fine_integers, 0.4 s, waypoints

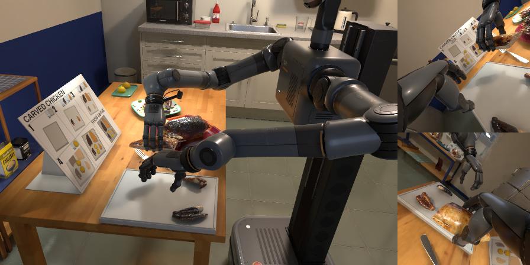R 581 108 879, -3 21 -98, 2 98 21, 70, tips 16 5 124, 28 92 125, 6 91 125, -17 91 121. L 553 328 893, 26 -15 -95, -83 46 -30, 58, tips 17 -9 124, 27 -84 125, 6 -84 125, -16 -85 121. Base. Camera 501 996 1411, -6 -88 -48, -100 4 5
58110,10767,87906,-333,-30902,-3307,7012,1644,522,12396,2772,9233,12508,560,9134,12458,-1654,9099,12098,55276,32770,89308,-15028,25567,-3903,5840,1664,-905,12367,2693,-8385,12478,560,-8405,12461,-1601,-8524,12143,0,0,0

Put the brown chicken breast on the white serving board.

58696,17081,83677,-1649,-31363,-2232,5469,1743,1841,12398,3072,8534,12508,560,9108,12455,-1851,8766,12089,55133,35104,89395,-15529,25256,-3585,5797,1675,-982,12307,2699,-8449,12550,560,-8360,12464,-1650,-8564,12142,3,0,-5
